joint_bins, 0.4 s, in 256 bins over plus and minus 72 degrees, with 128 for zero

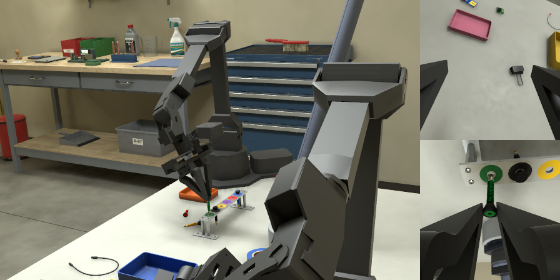R joints 59 5 115 34 59 -99, 163 -109 95, -36 33 -87, -65 -76 -2, 11. L joints -57 -23 135 56 82 85, 308 546 199, 64 -52 -57, -47 -85 24, 66. Camera 289 1048 551, -12 -95 -27, -99 14 -6

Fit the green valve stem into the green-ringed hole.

128 129 129 129 126 126 2 128 128 128 128 128 128 255
